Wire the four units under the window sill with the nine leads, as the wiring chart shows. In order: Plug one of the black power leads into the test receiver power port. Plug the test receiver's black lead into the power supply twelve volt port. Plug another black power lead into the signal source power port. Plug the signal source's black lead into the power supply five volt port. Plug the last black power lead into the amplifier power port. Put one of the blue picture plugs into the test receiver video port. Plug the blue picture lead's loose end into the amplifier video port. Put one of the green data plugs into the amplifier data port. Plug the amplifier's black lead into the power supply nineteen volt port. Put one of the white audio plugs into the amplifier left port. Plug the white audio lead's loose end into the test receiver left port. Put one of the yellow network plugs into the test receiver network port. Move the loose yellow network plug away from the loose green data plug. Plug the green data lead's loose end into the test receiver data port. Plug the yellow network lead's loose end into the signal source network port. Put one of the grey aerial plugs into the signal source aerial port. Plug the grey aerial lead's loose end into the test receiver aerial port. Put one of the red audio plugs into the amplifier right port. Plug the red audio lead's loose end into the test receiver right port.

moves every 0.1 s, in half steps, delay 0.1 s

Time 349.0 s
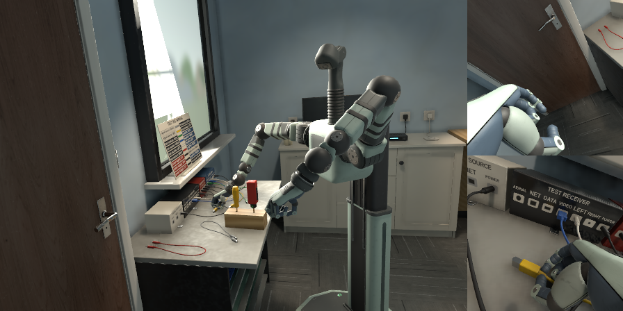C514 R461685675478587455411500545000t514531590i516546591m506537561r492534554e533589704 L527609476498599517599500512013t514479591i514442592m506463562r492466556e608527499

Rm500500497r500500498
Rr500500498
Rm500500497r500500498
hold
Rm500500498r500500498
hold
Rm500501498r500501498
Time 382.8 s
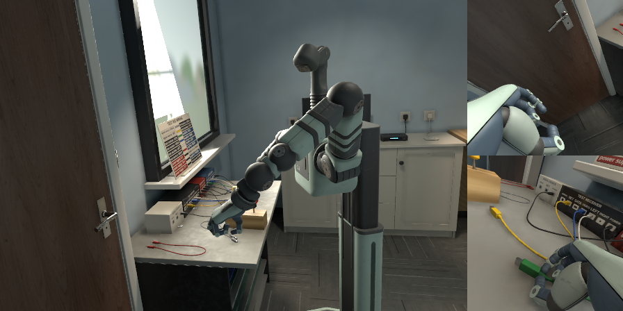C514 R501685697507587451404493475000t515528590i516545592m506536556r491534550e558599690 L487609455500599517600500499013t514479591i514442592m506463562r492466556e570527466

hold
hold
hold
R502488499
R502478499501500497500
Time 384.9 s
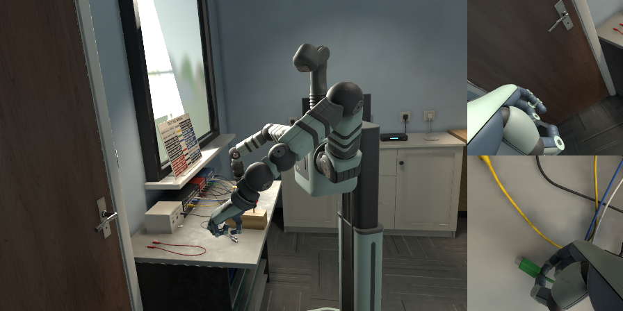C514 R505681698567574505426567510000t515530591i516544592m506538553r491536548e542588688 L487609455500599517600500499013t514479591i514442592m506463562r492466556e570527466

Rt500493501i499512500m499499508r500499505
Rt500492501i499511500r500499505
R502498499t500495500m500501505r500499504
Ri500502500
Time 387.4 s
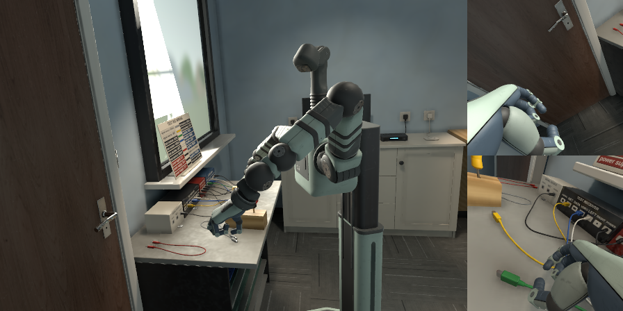C514 R502677702516587453405500469008t514525590i515555591m505536562r491534555e554592690 L487609455500599517600500499013t514479591i514442592m506463562r492466556e570527466

R506500498
hold
R503500497
R507502484500494500500
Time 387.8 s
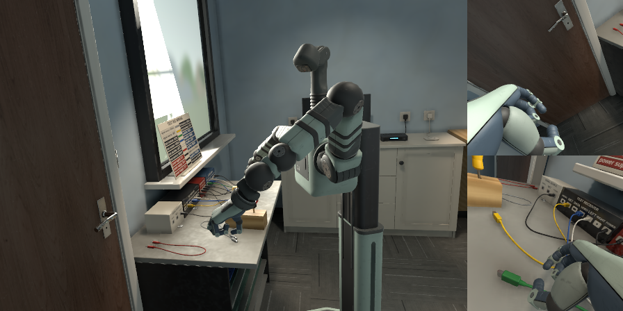C514 R502677701515587453405500469009t515524591i515555592m505536562r491534555e555592690 L487609455500599517600500499013t514479591i514442592m506463562r492466556e570527466

R512504471501488502500
R512506465503486501500
R512508465503486501500
R511506468503488501500
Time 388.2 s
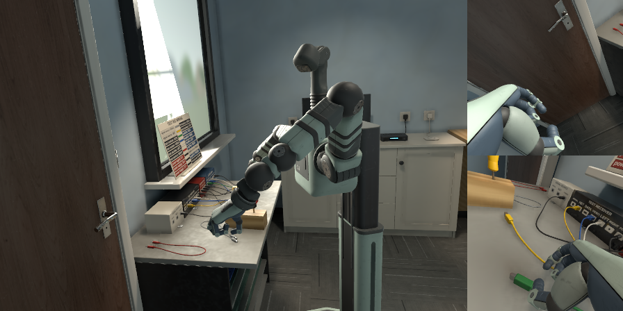C514 R504679696519587455408500461009t515524591i515555592m505536562r491534555e555591691 L487609455500599517600500499013t514479591i514442592m506463562r492466556e570527466

R509506475503492501500
R507510484
R504512494500498500500
R502508499
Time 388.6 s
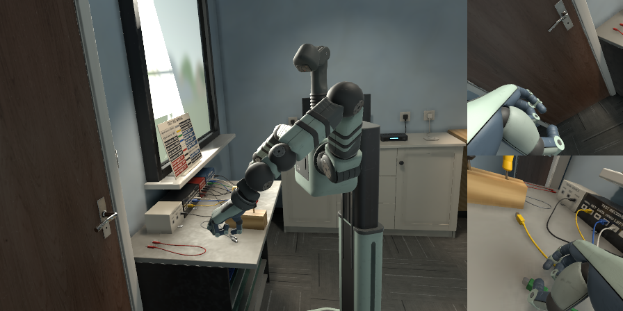C514 R506681691521588457410500457009t515524591i515555592m505536562r491534555e556591691 L487609455500599517600500499013t514479591i514442592m506463562r492466556e570527466

R500502500
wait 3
Rt499500500
R502500499
hold
hold
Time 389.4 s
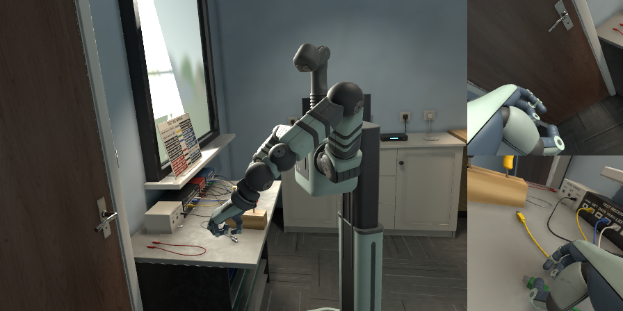C514 R505682691521588457410500456009t515524590i515555592m505536562r491534555e555591691 L487609455500599517600500499013t514479591i514442592m506463562r492466556e570527466

Rt498500501
R502500499
R504502500
R509502501
R512500504
R513500506
R512502504t498497502
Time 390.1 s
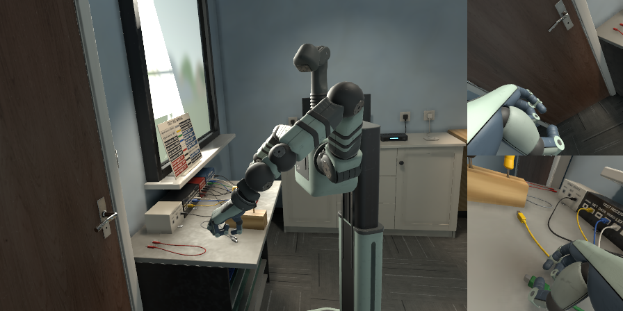C514 R506682692521588457410500456007t515526590i515555592m505536562r491534555e556591691 L487609455500599517600500499013t514479591i514442592m506463562r492466556e570527466

R512502504
R515502505t498496502
R514504503
hold
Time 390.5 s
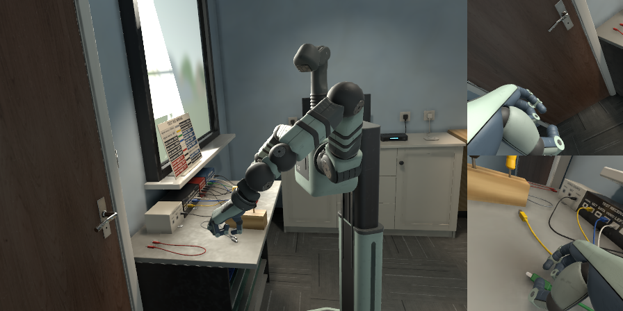C514 R509682693521588457410500456009t514524590i515555592m505536562r491534555e557591691 L487609455500599517600500499013t514479591i514442592m506463562r492466556e570527466

Rt501500500
Rt502501499
hold
R503496501
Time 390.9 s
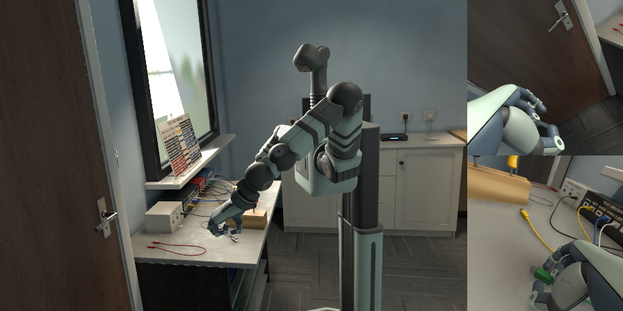C514 R509683693521588457410500456010t514523591i515555592m505536562r491534555e557591691 L487609455500599517600500499013t514479591i514442592m506463562r492466556e570527466

R503490503t500501500
R505484507
R501484514498500501500
R498490522497500499500
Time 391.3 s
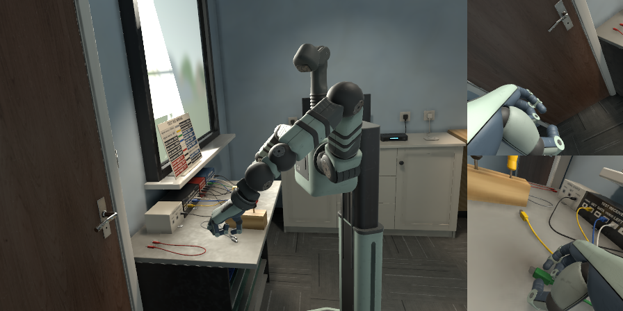C514 R510681694521588457410500456009t515524591i515555592m505536562r491534555e558590691 L487609455500599517600500499013t514479591i514442592m506463562r492466556e570527466

R495494526497500499500
R496492523497500499500
R500492515
hold
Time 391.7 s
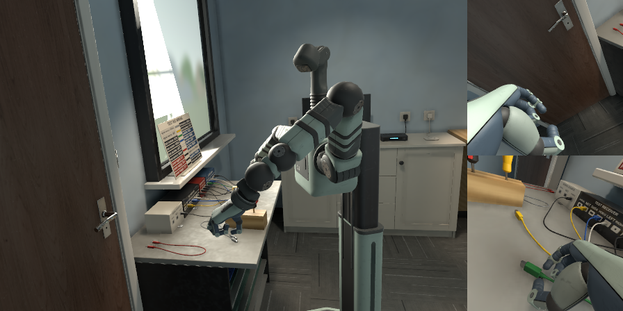C514 R509679700522587455410500456009t515524591i515555592m505536562r491534555e554592690 L487609455500599517600500499013t514479591i514442592m506463562r492466556e570527466

hold
hold
hold
Rt500498503i499503504
Rt500489511i498514512
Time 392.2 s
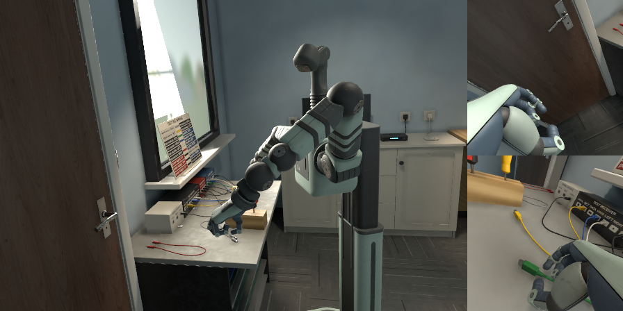C514 R509679700522587455410500456009t515524591i515555592m505536562r491534555e554592690 L487609455500599517600500499013t514479591i514442592m506463562r492466556e570527466

Rt501479514i498526513
Rt499471509i499526507
Rt499476502i500519500
Rt498485498
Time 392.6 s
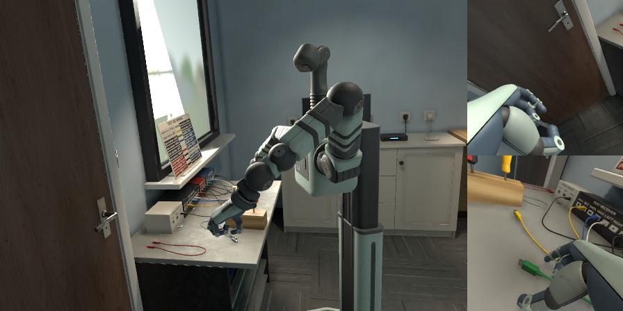C514 R509679700522587455410500456052t514496605i512585605m505536562r491534555e554592690 L487609455500599517600500499013t514479591i514442592m506463562r492466556e570527466

Rt499494499
hold
Rt499499500
hold
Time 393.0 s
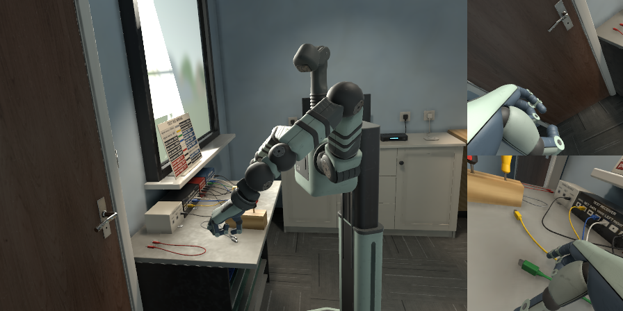C514 R509679700522587455410500456060t513489603i512589604m505536562r491534555e554592690 L487609455500599517600500499013t514479591i514442592m506463562r492466556e570527466

hold
R501498491501500502500
R499494486503500503500
R497490486508498503500
R494488485508498503500
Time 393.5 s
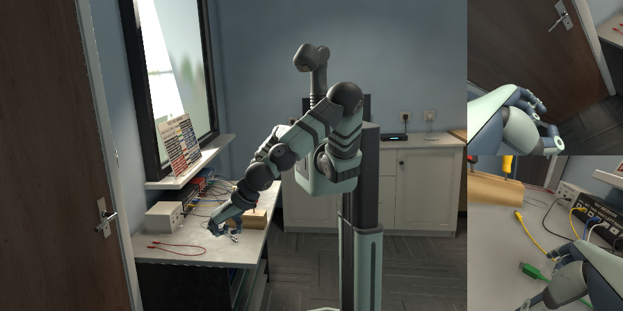C514 R508679698521588457410500456061t512489603i512589604m505536562r491534555e555591690 L487609455500599517600500499013t514479591i514442592m506463562r492466556e570527466

R494490485506498504500e510484503
R493488481508498503500e513482501
R488486475510498504500e519482503
R479488470511498506500
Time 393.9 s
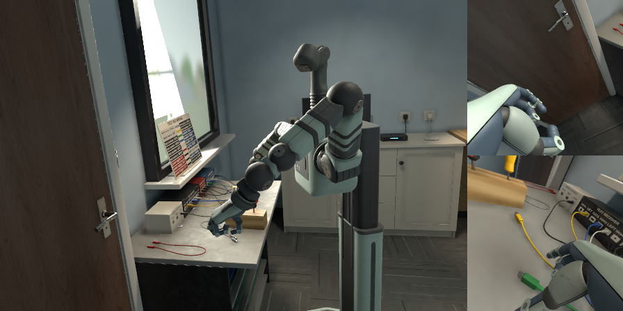C514 R505676694518591464411500454061t512489603i512589604m505536562r491534555e559586691 L487609455500599517600500499013t514479591i514442592m506463562r492466556e570527466

R474496474
R470500480
R473504487
R481508490
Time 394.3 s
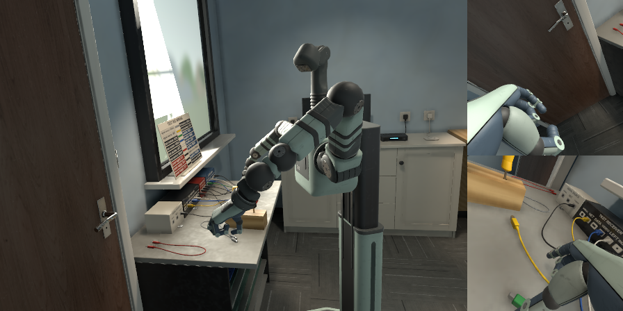C514 R500676690517593467411500454061t512489603i512589604m505536562r491534555e558586691 L487609455500599517600500499013t514479591i514442592m506463562r492466556e570527466

R493512494
R501510497
R504504499
hold
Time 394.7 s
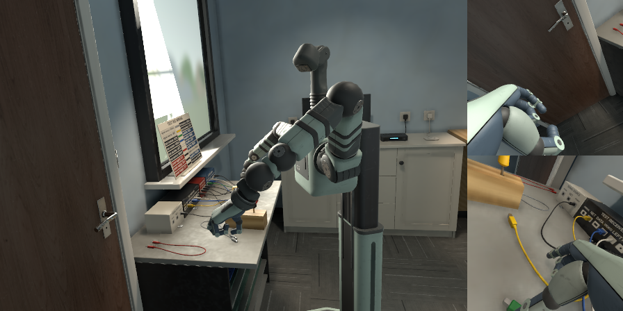C514 R498679689517593466411500454061t512489603i512589604m505536562r491534555e556587691 L487609455500599517600500499013t514479591i514442592m506463562r492466556e570527466

hold
hold
R494498496
R491498493
R493500494
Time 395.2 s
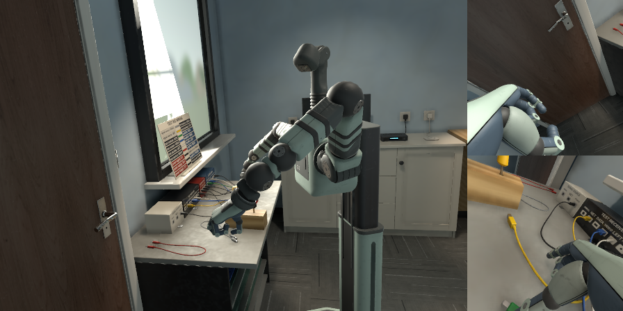C514 R497679688517593466411500454061t512489603i512589604m505536562r491534555e555587691 L487609455500599517600500499013t514479591i514442592m506463562r492466556e570527466

hold
R502500499
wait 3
R502500499
hold
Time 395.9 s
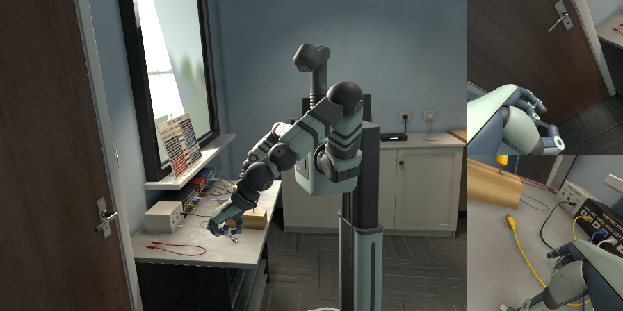C514 R496679688517593466411500454061t512489603i512589604m505536562r491534555e554588691 L487609455500599517600500499013t514479591i514442592m506463562r492466556e570527466

R502500499
R502502499
R502502499
hold
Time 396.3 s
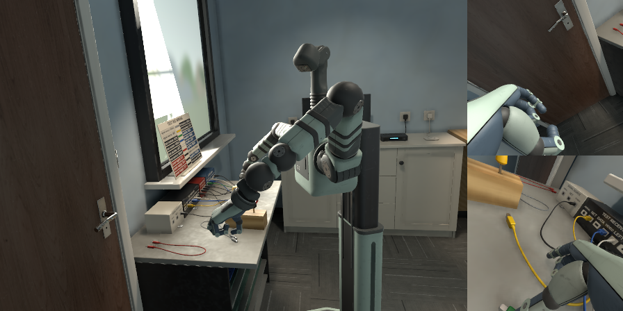C514 R496679688517593466411500454061t513489603i512589604m505536562r491534555e554588691 L487609455500599517600500499013t514479591i514442592m506463562r492466556e570527466

R504502500t500501500
R508500503
R510500504
R512502504
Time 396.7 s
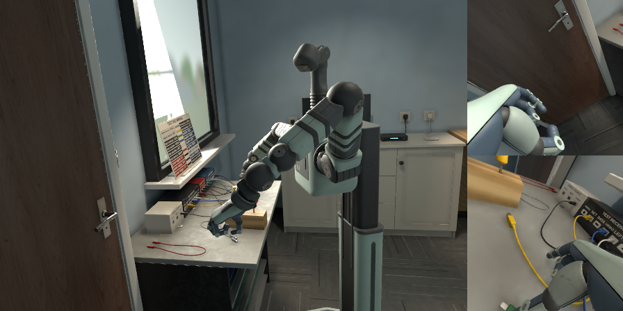C514 R497680689517593467411500454060t514490603i512589604m505536562r491534555e554588691 L487609455500599517600500499013t514479591i514442592m506463562r492466556e570527466

R512502504
R512502504t498501501
R512502504t498502501
R510502503
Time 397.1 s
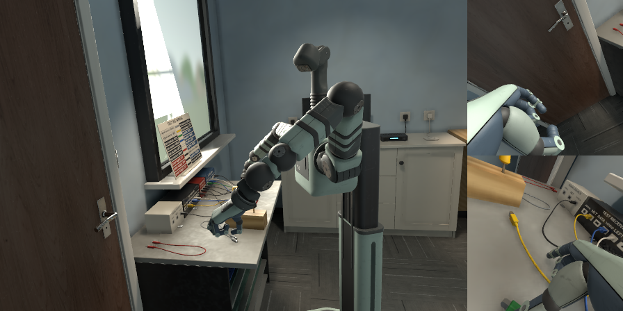C514 R499680690518593467411500454063t513487603i512589604m505536562r491534555e555588691 L487609455500599517600500499013t514479591i514442592m506463562r492466556e570527466

R507502501t498504501
hold
hold
Rt498504501
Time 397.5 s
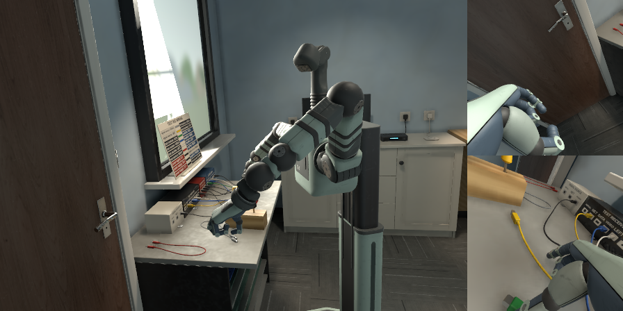C514 R500680690517593467411500454061t513489603i512589604m505536562r491534555e555588691 L487609455500599517600500499013t514479591i514442592m506463562r492466556e570527466

Rt500501500
Rt501499500
hold
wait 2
R492488501501508502500
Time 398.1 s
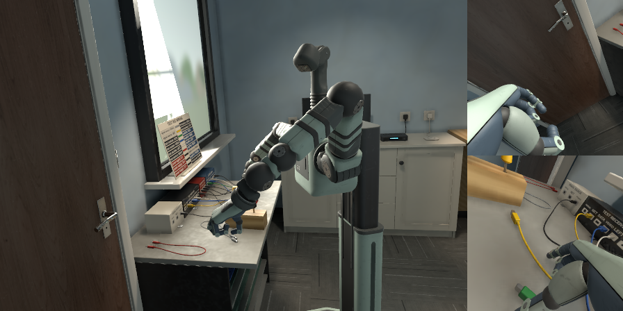C514 R500680690517593466411500454060t512490603i512589604m505536562r491534555e555588691 L487609455500599517600500499013t514479591i514442592m506463562r492466556e570527466

R483478500501516502500
R475482493500514500500
R471492488
R478504489
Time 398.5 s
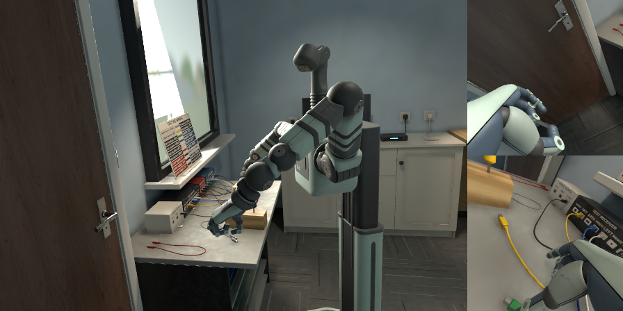C514 R495677689514593465408499462060t512490603i512589604m505536562r491534555e557587691 L487609455500599517600500499013t514479591i514442592m506463562r492466556e570527466

R490508496
hold
R502500499
hold
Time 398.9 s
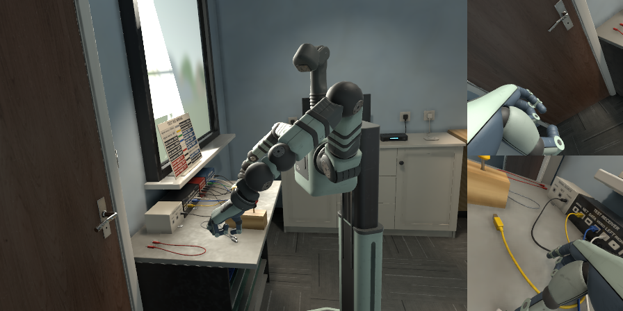C514 R493679688514593465408500462060t512490603i512589604m505536562r491534555e555588691 L487609455500599517600500499013t514479591i514442592m506463562r492466556e570527466

hold
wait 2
R504500499
hold
R502500499
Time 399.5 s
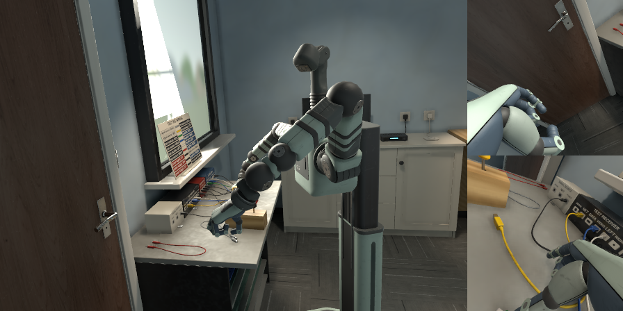C514 R493679688514593465408500462060t512490603i512589604m505536562r491534555e555588691 L487609455500599517600500499013t514479591i514442592m506463562r492466556e570527466

R502500499
R502500499
R504500500
R507500501t500499500
R510500503
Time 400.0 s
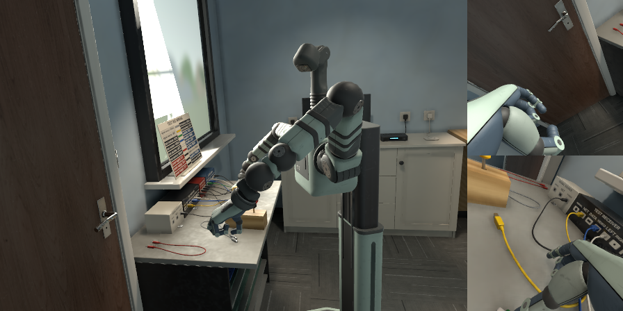C514 R493679688514593465408500462060t513490603i512589604m505536562r491534555e554588691 L487609455500599517600500499013t514479591i514442592m506463562r492466556e570527466

R512500502
R512500502
R512500502
R510502503
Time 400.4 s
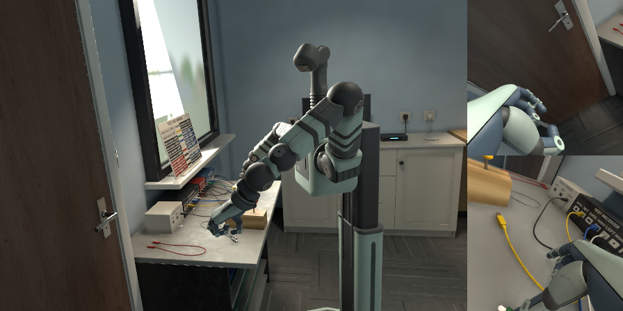C514 R495679689514593466408500462061t513489603i512589604m505536562r491534555e555588691 L487609455500599517600500499013t514479591i514442592m506463562r492466556e570527466

R508500503
R504498500
Rt499501500
hold
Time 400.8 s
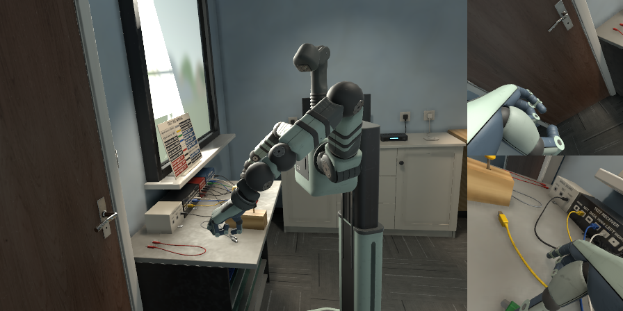C514 R496679690514593465408500462062t513488603i512589604m505536562r491534555e556588691 L487609455500599517600500499013t514479591i514442592m506463562r492466556e570527466

Rt499502500
hold
Rt499502501
hold
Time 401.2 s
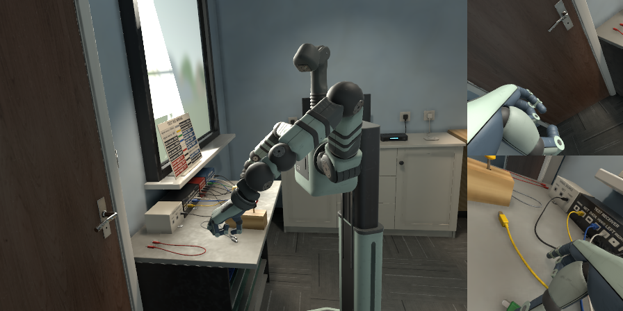C514 R496679690514593465408500462060t513490603i512589604m505536562r491534555e556587691 L487609455500599517600500499013t514479591i514442592m506463562r492466556e570527466

hold
Rt499501500
hold
hold
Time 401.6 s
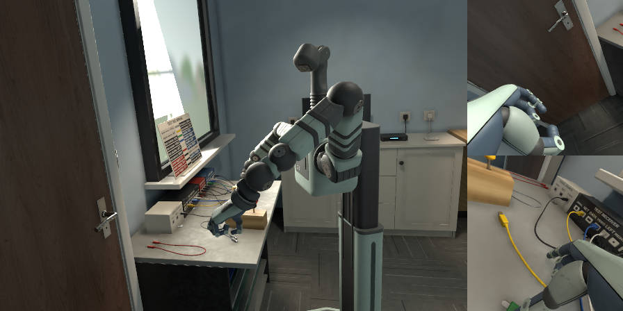C514 R496679690514593465408500462060t513490603i512589604m505536562r491534555e556587691 L487609455500599517600500499013t514479591i514442592m506463562r492466556e570527466

hold
hold
Rt499501499
hold
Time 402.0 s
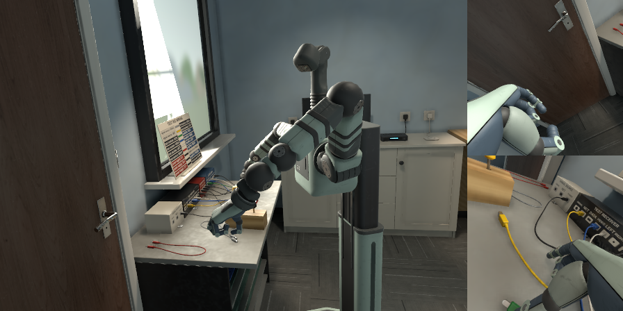C514 R496679690514593465408500462060t513490603i512589604m505536562r491534555e556587691 L487609455500599517600500499013t514479591i514442592m506463562r492466556e570527466

hold
Rt499501500
Rt500502501
Rt500503501
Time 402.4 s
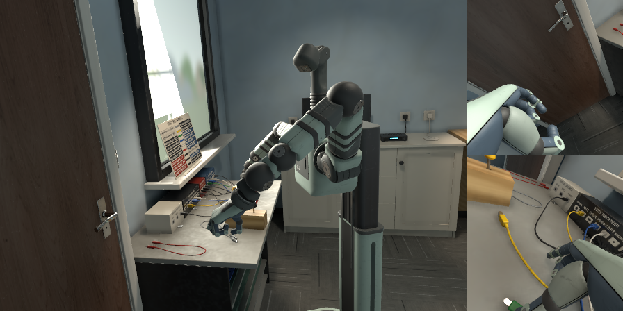C514 R496679690514593465408500462059t512491602i512589604m505536562r491534555e556588691 L487609455500599517600500499013t514479591i514442592m506463562r492466556e570527466

hold
Rt500502500
hold
hold
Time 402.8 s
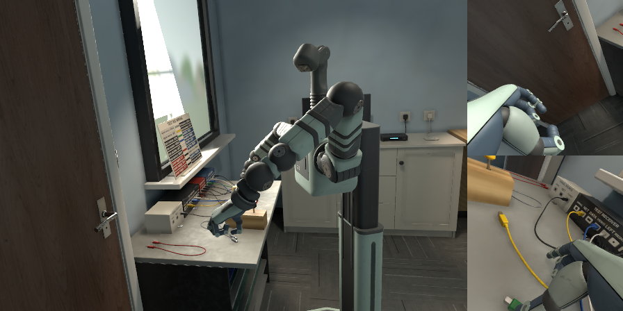C514 R496679690514593465408500462056t513494603i512589604m505536562r491534555e556587691 L487609455500599517600500499013t514479591i514442592m506463562r492466556e570527466

hold
hold
hold
hold
hold
hold
hold
hold
Rt501500500
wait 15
Rt499500500
hold
hold
hold
hold
hold
Rt501500500
hold
hold
hold
hold
hold
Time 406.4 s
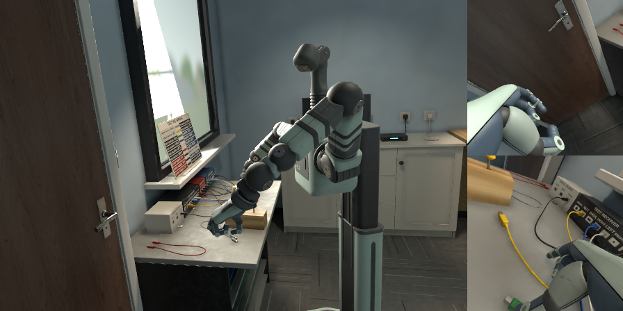C514 R496679690514593465408500462056t513494603i512589604m505536562r491534555e556587691 L487609455500599517600500499013t514479591i514442592m506463562r492466556e570527466

hold
hold
hold
Rt499500500
hold
hold
hold
hold
hold
hold
Rt501500500
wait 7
Rt499500500
hold
hold
hold
hold
R504488500
R509478505
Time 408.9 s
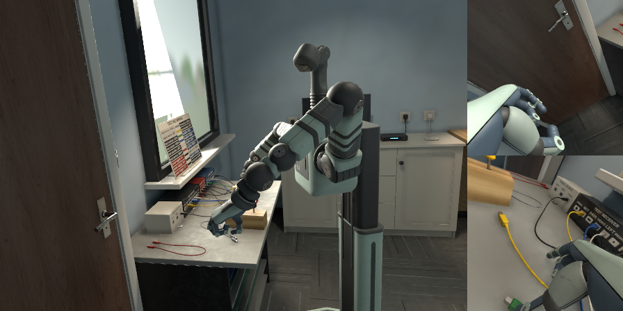C514 R496679690514593465408500462056t513494603i512589604m505536562r491534555e557587691 L487609455500599517600500499013t514479591i514442592m506463562r492466556e570527466

R513480516496500500500t500498501
R516488528490500497500t500496501
R517494538490500496500
R518496540489500494500
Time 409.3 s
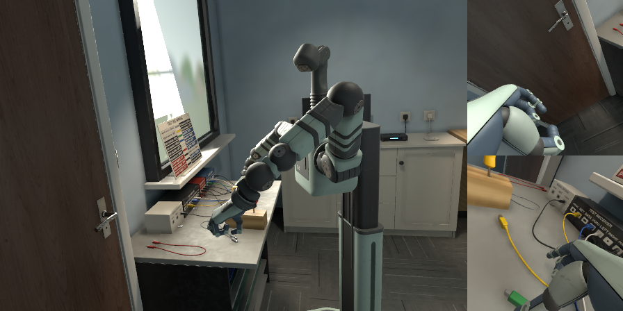C514 R498676693515591462407499462059t513491603i512589604m505536562r491534555e557587691 L487609455500599517600500499013t514479591i514442592m506463562r492466556e570527466

R515496533490500496500
R512496523492500497500
R511498517495500498500
R510496513496500500500
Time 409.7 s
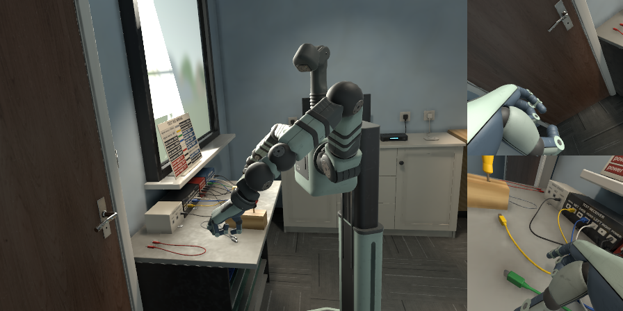C514 R501675701518588455407500462060t513490603i512589604m505536562r491534555e553590690 L487609455500599517600500499013t514479591i514442592m506463562r492466556e570527466

hold
hold
hold
hold
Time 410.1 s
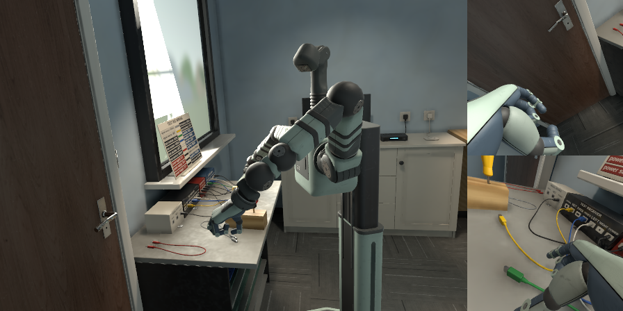C514 R502675702518587454407499462060t513490603i512589604m505536562r491534555e552591690 L487609455500599517600500499013t514479591i514442592m506463562r492466556e570527466

hold
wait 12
R502498499499500498500t500505501i500495501
R502500499501500497500t500508501i500492501
Rt500510497i500489496
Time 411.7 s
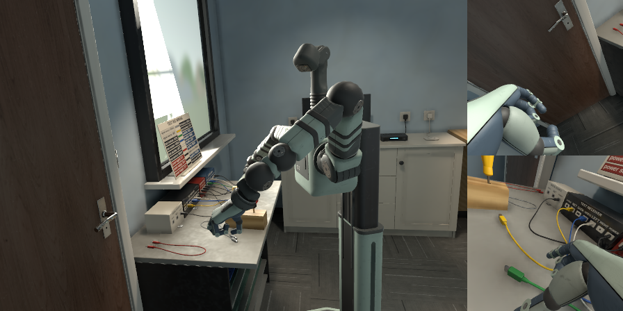C514 R503675702519586453407500462059t513491604i512588604m505536562r491534555e552591690 L487609455500599517600500499013t514479591i514442592m506463562r492466556e570527466

R502502499t500511491i500490491
Rt500511488i500490488
R502500499t500510489i501491490
Rt500510494i501491495
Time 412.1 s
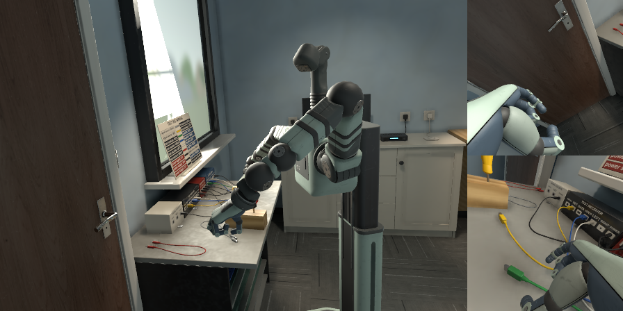C514 R502676702519587454407501462037t513505597i513572597m505536562r491534555e551591690 L487609455500599517600500499013t514479591i514442592m506463562r492466556e570527466

R502500499t501511497i501490498
R502502499t501509499i501490500
Rt501509499i500495500
R502500499t501507500i501495500
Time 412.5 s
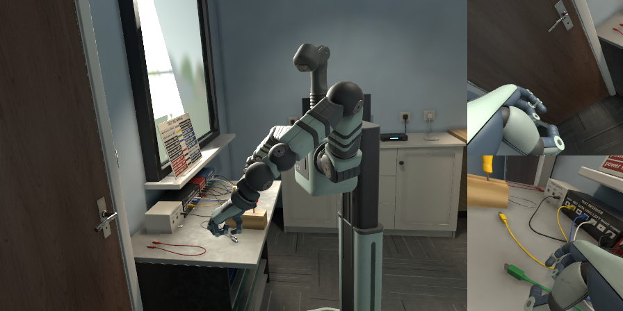C514 R502676702519587454407501462017t514518591i514559592m505536562r491534555e551592690 L487609455500599517600500499013t514479591i514442592m506463562r492466556e570527466

R502500499t499498500i500499499
R502500499t500497499i501495498m500500498r500500498
R502500499t500497500i500498500m500500501r501500500
R502500499t501503500m500500501r500500501
